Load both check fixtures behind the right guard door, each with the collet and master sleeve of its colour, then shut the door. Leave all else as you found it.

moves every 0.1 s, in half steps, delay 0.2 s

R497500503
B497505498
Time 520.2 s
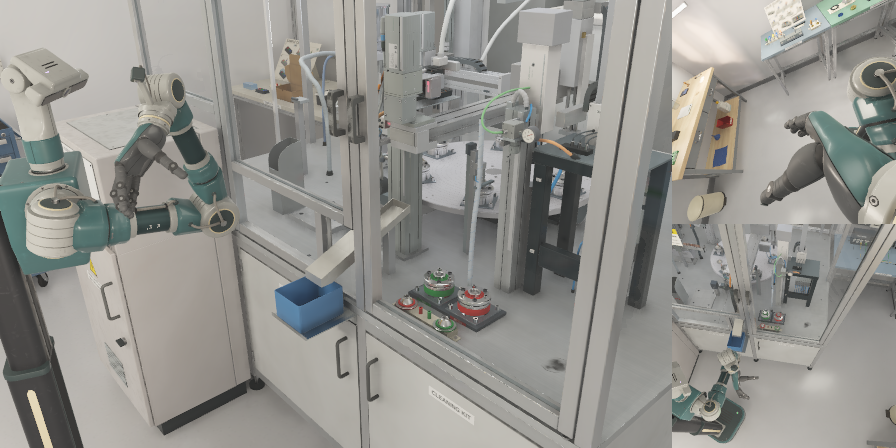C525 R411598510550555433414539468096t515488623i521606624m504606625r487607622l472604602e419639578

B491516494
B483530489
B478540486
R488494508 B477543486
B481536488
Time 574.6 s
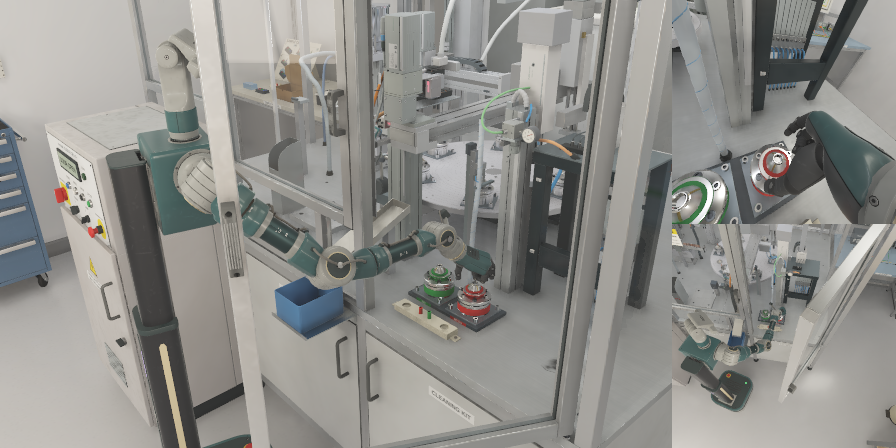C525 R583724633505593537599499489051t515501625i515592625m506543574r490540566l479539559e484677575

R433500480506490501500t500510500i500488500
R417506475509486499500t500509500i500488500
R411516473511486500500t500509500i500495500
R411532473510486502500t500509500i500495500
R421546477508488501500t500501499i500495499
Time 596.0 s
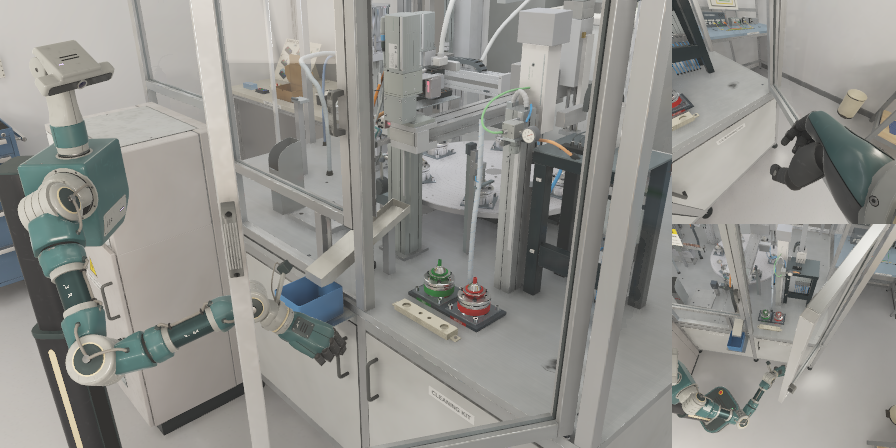C525 R483703528524587544587500451020t515523624i515571625m507543574r490541566l479539560e371682501

hold
R486494498t500504500i500497500
R473488493500498500500
R452478484501496498500t500504500
R432470475503492499500t500503500i500497500
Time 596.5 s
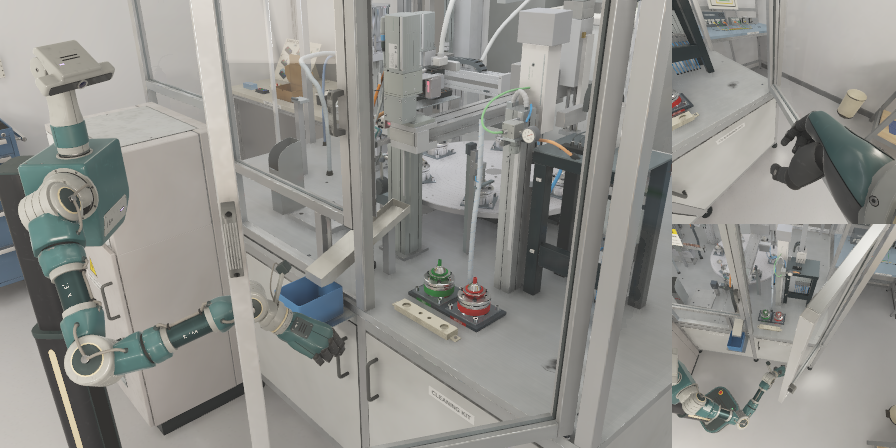C525 R481703527524587544587500451017t515525624i515570625m507543574r490541566l479539560e370682500

R414462467503492499500t500503500
R403458463503490499500t500503500i500497500
R398458463503490499500t500503500i500497500
R398456465503490499500t500503500
R398456465503488499500t500503500i500497500
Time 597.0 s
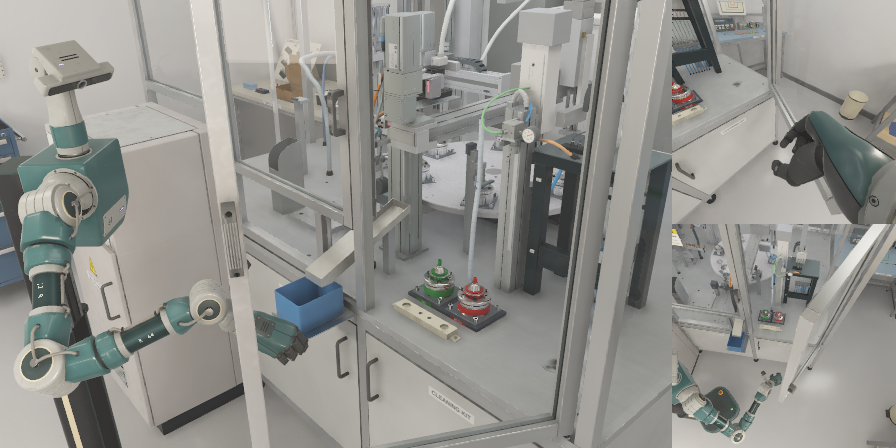C525 R461694519523585547590500457010t515530624i515566625m507543574r490541566l479539560e353677489

R398456465503488499500t500503500i500497500
R398456463503490499500t500503500e399474498
R399456461503490499500t499503500i500497500e408504522
R403458456503490499500t499503500i500497500
R408462450504492500500t499503500i500497500
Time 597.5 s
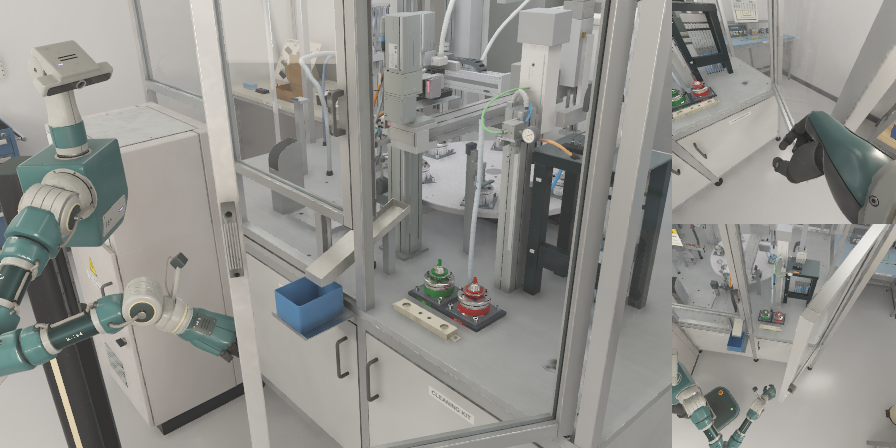C525 R435683509520584551594500465004t516534624i516562625m507543574r490541566l479539560e326664480

R424470435508498497500t500503500i500497500
R441478418513502495500t500504500i500497500
R462486401518508494500i500496500
R476492389520512493500t500504500i500496500
R484496384521514492500t500504500i500496500
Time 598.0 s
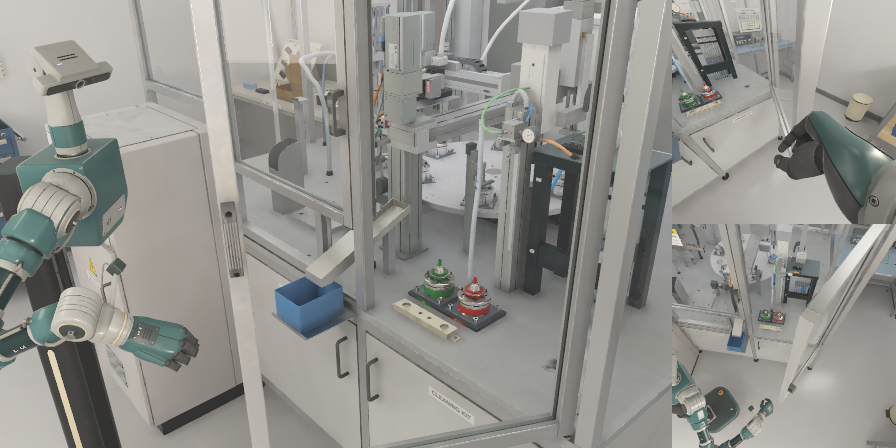C525 R416674492521579558594499467000t515539624i516557625m507543574r490541566l479539560e309669489

R492498388521514492500i500496500
R508498405521514492500t500502500i500498500
R530496426518512493500t501508497i502492497m500500498r500500499l500500499
R561498454514510493500t501506498i501495498m500500497r500500497l500500497e550482469
R588498477511508494500m500500497e560478467
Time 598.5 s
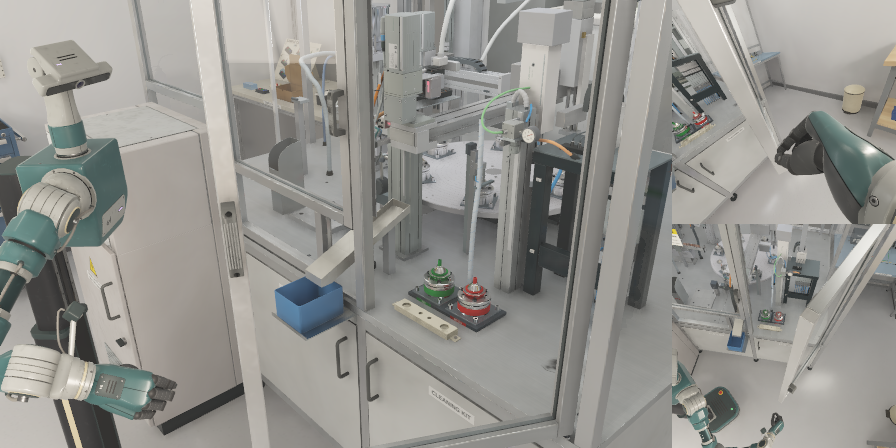C525 R415673465534564569590500456000t515542625i516554626m507543574r490541566l479539560e314671488

R605500493511506494500m500500497r500500497l500500497e570478469
R611498500509506493500m500500497r500501498e578480475
R601500502507506494500t500504499l500501499
R588498503506506496500
R562498503506504496500m500500499l500500499
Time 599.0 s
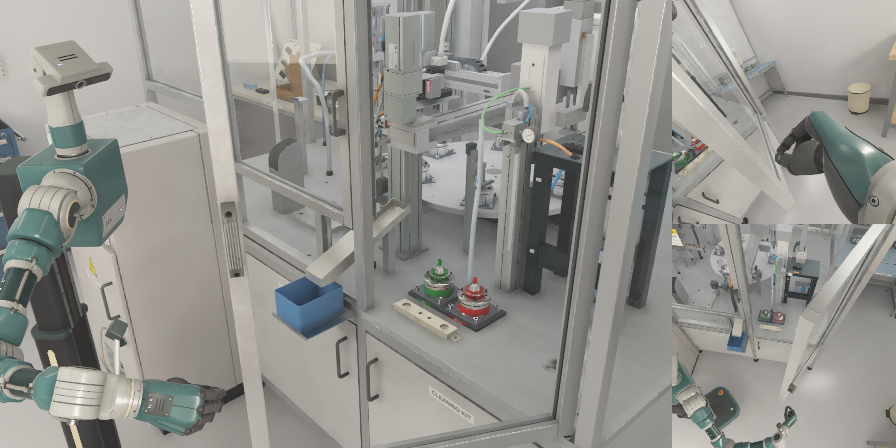C525 R440673460541555573587500451000t515543624i517554626m507544569r490541561l479540556e330666481

R540498504i501496499
R517500505
hold
hold
Rt500503498
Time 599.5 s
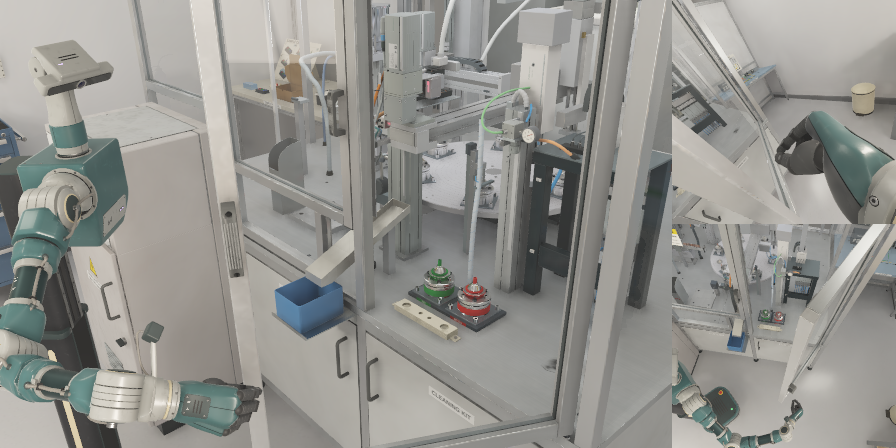C525 R453673459543551574586500450000t515542624i517554626m507544568r490541561l478540555e342664479

hold
R498498506i500496499
R498498506i500497499
hold
hold
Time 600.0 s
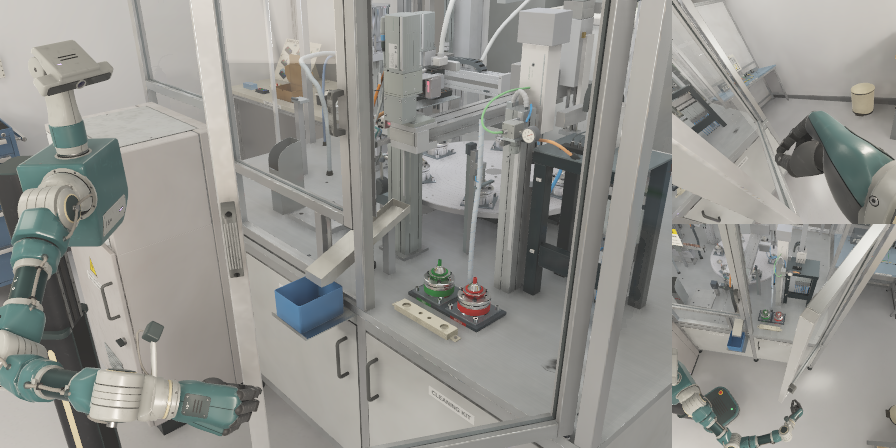C525 R453673460543551574586500450000t515542624i517553626m507544568r490541561l478540555e342665479

R495498517
R488498532
R485498546
R485496550
R486498553
R485498555
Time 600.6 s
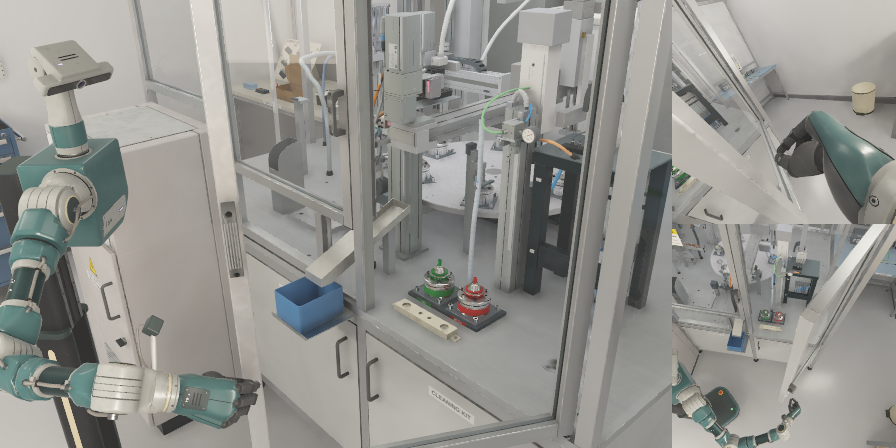C525 R451673465543552574586500449000t515542624i517553626m507544568r490541561l478540555e338666480

R486498559502500501500
R485498565e468508508
R485500585t502507497i502490496e466510509
R484498598t502508497i502489496m500500497r500500497l501501498e467512512
R486498609t501501500i500497499e470512513
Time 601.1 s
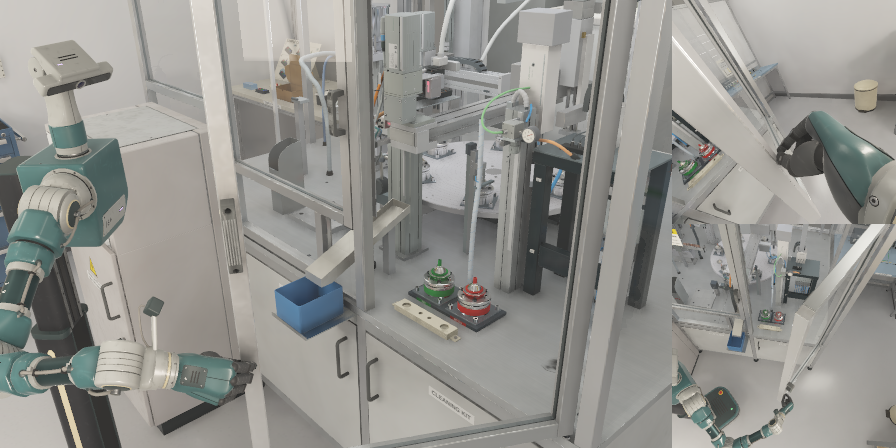C525 R448673479544551574586500449000t514544623i516555626m507544568r490541561l478540555e330669482

R490498615i500498499m500501498l500501499e477508512
R494498621m500500501r500500501l500500501e487510510
R498498621i501497499m500500502e500516511
R501500620e512522512
R505498620l500500501
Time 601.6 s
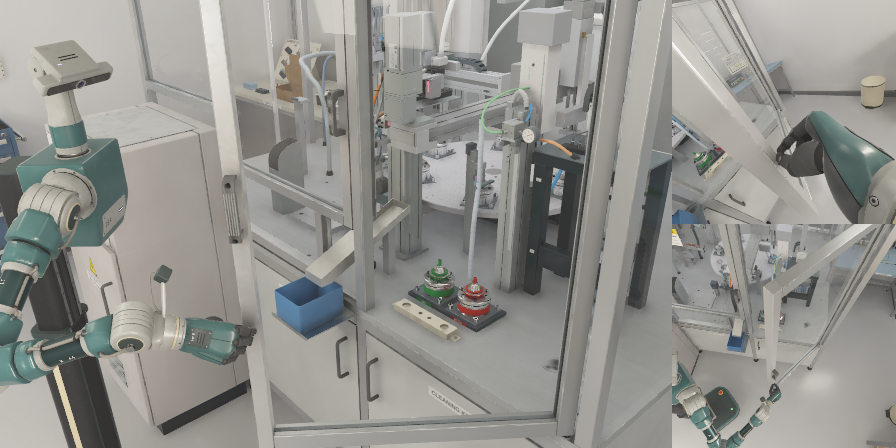C525 R445673506544552573586500448000t514543623i517554625m507544566r490541559l479541553e323671485

R510500619t501501499m500500501
R514500619
R519500619
R524500617r500500501
R529498615502500501500
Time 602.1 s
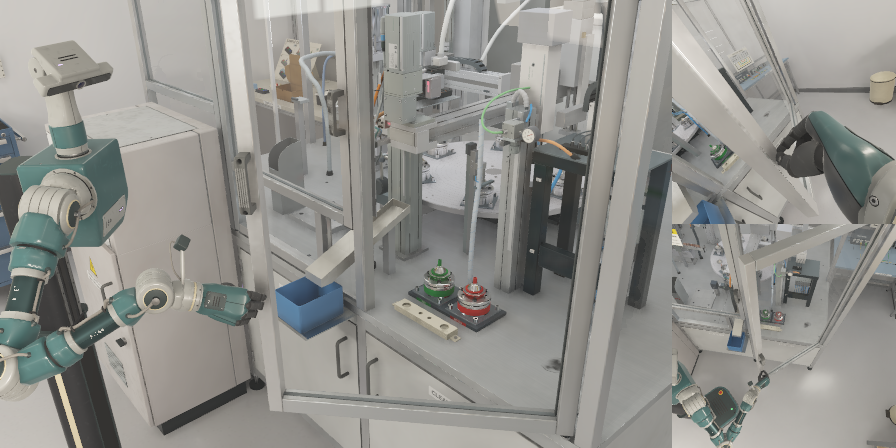C525 R447673537544552573585500448000t514543623i517554626m507544568r490541560l478541554e332681491

R532498614
R534498613
R538500610
R542500609
R548500607t501505499i501494498
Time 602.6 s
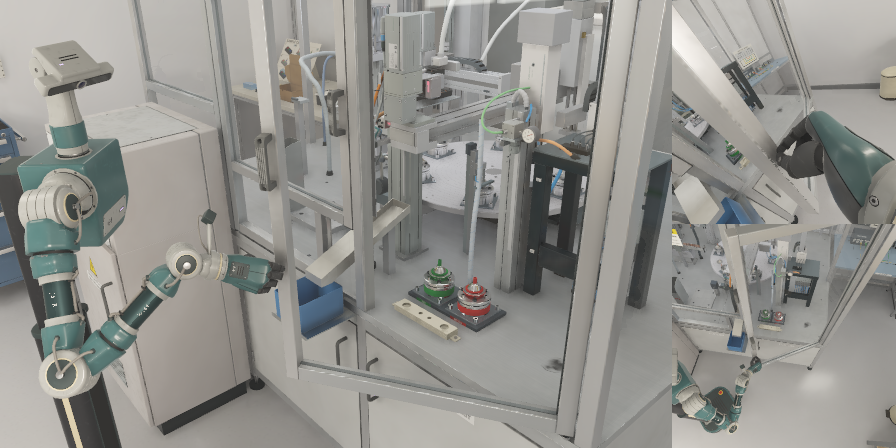C525 R455673567544551573585501448000t514543623i517554626m507544568r490541561l478541555e353695510

R552498607t502512496i502488495r500500499
R555498604t502518493i502482492m500500498r500500498l500500498e566498578
R558498603m500500497r500500497l500501498e575478549
R561498600t502516494m500500497l500501498e586460524
R564498595500500500500i496488494m500500497r499501498l500501498e592448513
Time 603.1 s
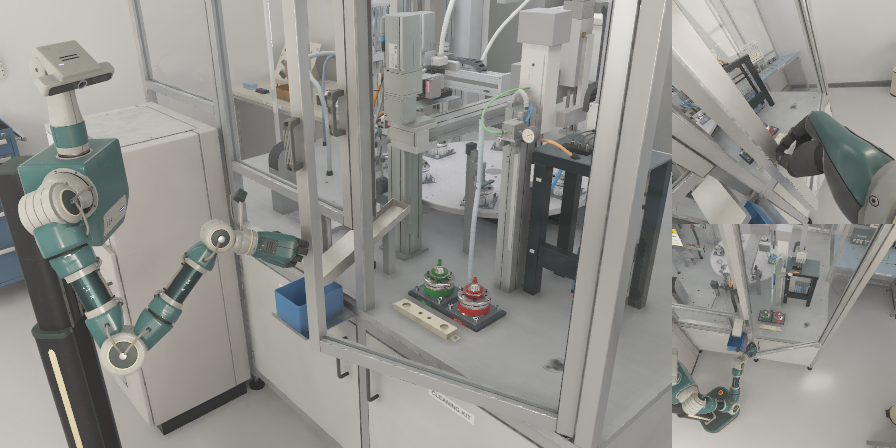C525 R469673594544551573585500448000t515545623i520553625m507544568r490541560l478541554e372699534

R568498590t504504499i497497499m500500497r499501498l500501498e591442517
R569498584t503495502i496504502m500500497r500501498l500501498e575450539
R566500578t504494502i498506503m500500499r500501499l501500500e557462559
R560500569t504495502m500500502r500500502l501499502e542470564
R552498557t505496502m500500503r500499503l501498503e535470556
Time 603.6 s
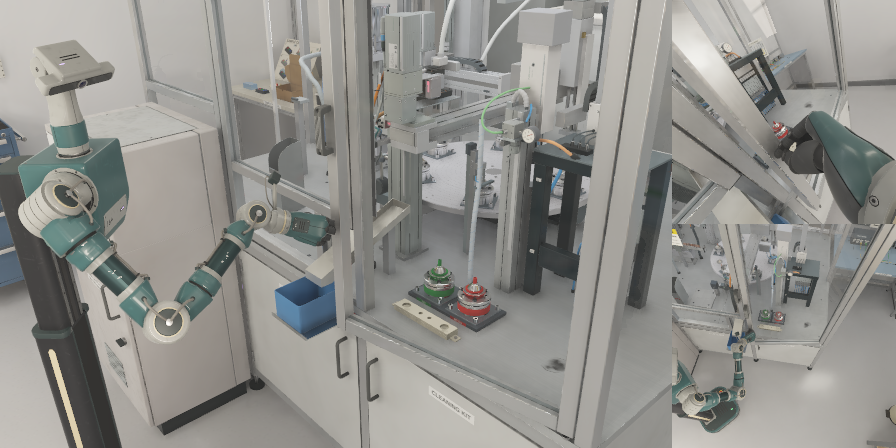C525 R486672618545551573585500448000t510551620i519545623m506545563r490542556l478542551e394687542

R542498544i500504502m500499503r500499503e528472542
R533500534t505496501m500499503l500499502e528470527
R525500524502502501500t504496501i501504502r500500501e523472512
R516498513r500500501e518478503
R506498507e509488499
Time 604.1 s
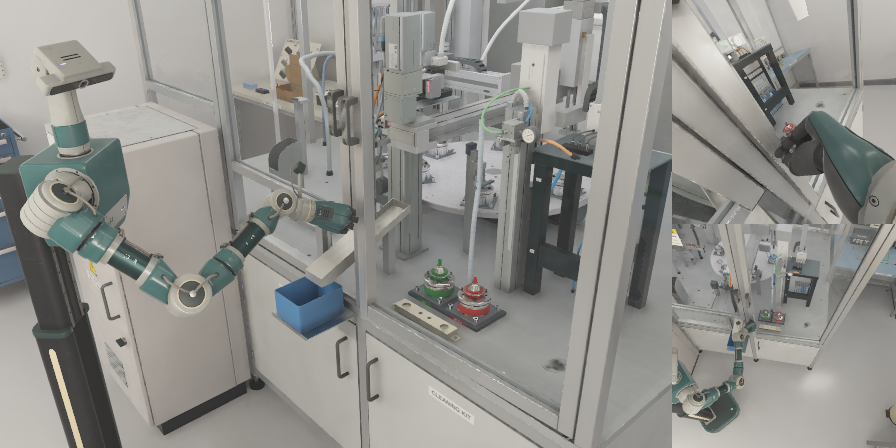C525 R500673633545552573585500448000t509549621i519547624m506544566r490542559l478540554e403679555

Rm500500501r500500501l501500501
Rt503496501i501504501
Rm500500501
Rt503497501
hold
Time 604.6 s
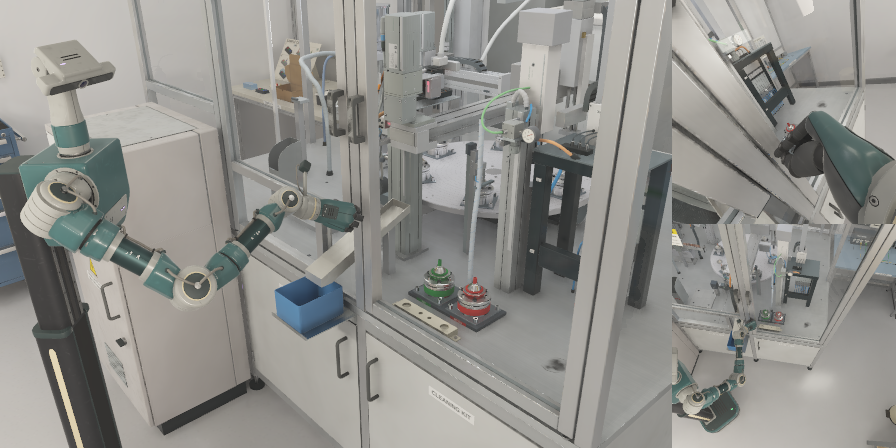C525 R502673635545551573585500447000t509548620i520546624m506543568r490542561l479540555e406676555

R497500501i501506502
R498500499t502498501
Rm500500499
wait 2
R491498496t502492503i501509503m500500501
R482496490497500501500t500474505i500528505m500500503r500500502l500500501
R474494480492500503500t498450503i499551502m500500505r500498503l500500502
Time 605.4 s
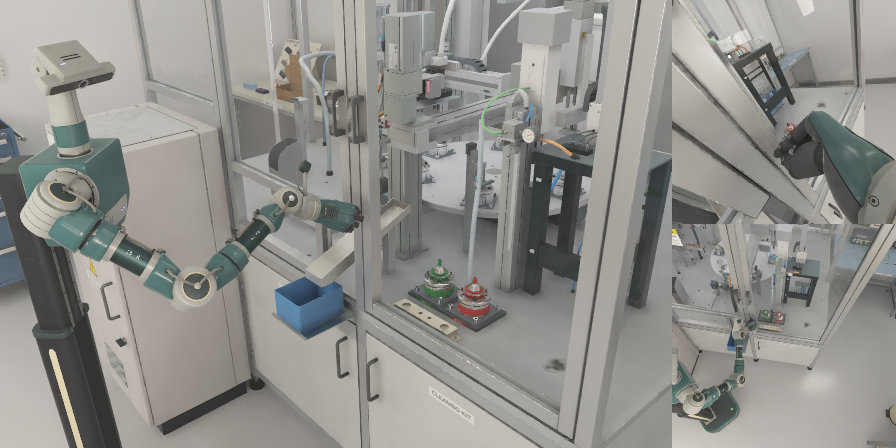C525 R502673634545551573585500447000t509547620i521546624m506544568r490542561l479540555e406676555

R465490470489498506500t502448498i499549497m500500505r500498504l500500503
R456488461488498508500t504465496i498535494r500499503l500500502
R449486456485500509500i497516495
R445486455485500509500t500496499l500499501
R446484457485500509500t501500500e498494458
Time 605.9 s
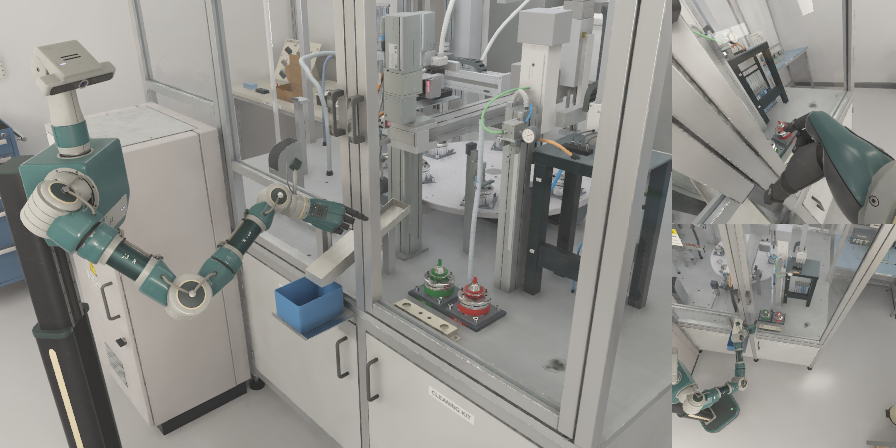C525 R494671626542559569585500448069t512488622i519601625m506543574r490540565l478540558e404678548

R454488461486500507500t502500501i499504499
R460488467489498506500
R471492477491498505500t501501501i499503499
R480494487494500504500
Rt501501500i499500500
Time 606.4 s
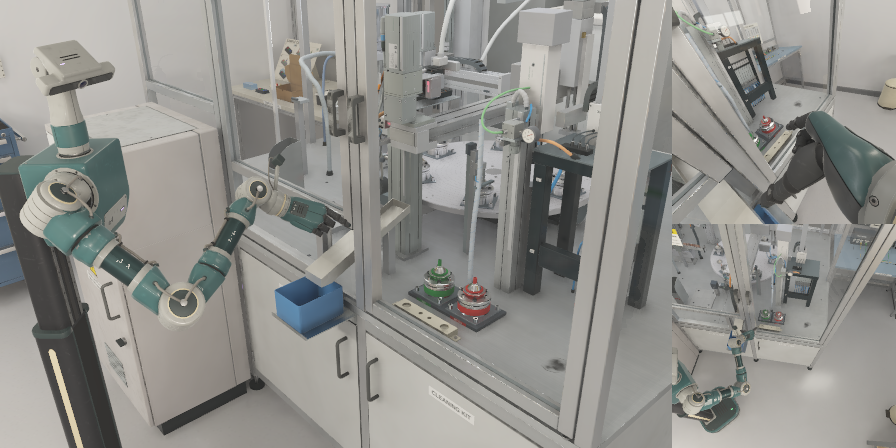C525 R482668615538569562585500448073t514486622i517606624m506543574r490540566l478539559e403677539

Rt501501500i499499500
hold
hold
Rt501500500
hold
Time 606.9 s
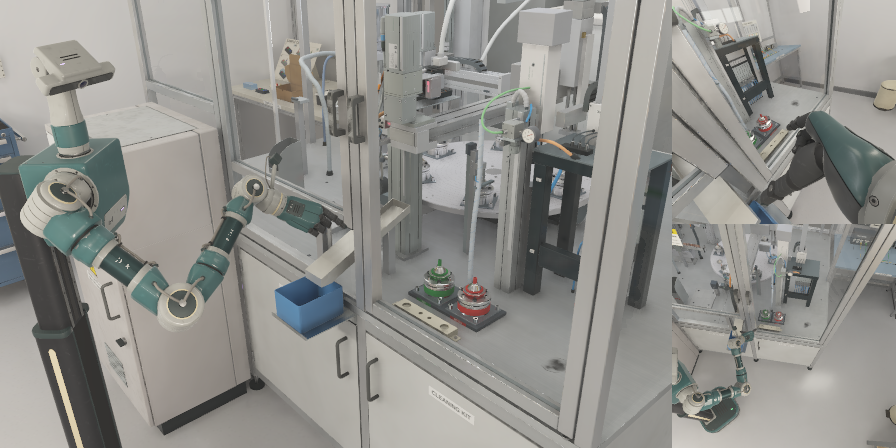C525 R480668614537570560585500448072t515488623i515605624m506543574r490540566l478539559e403677537

Rt500500501
hold
hold
hold
hold
hold
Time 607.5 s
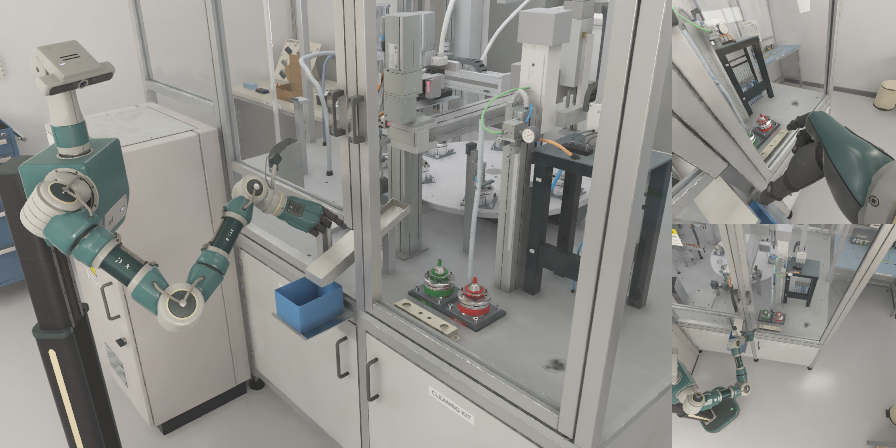C525 R480668614537570560585500448071t515488623i515605624m506543574r490540566l478539559e403677537

hold
hold
hold
hold
hold
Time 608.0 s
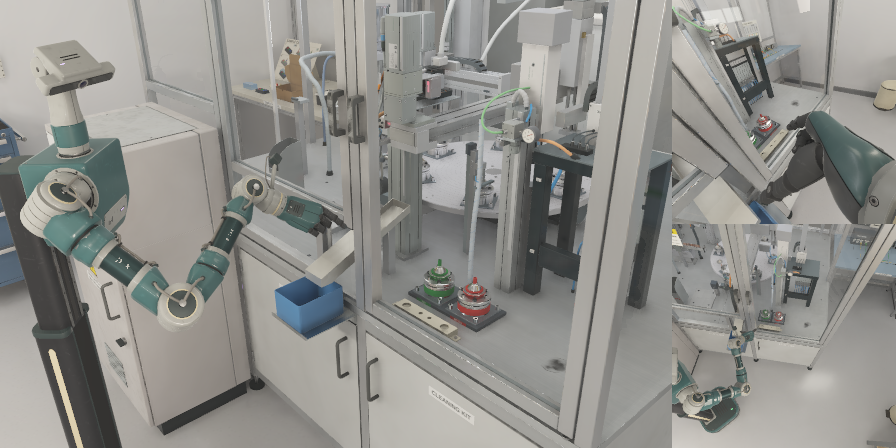C525 R480668614537570560585500448071t515488623i515605624m506543574r490540566l478539559e403677537

done
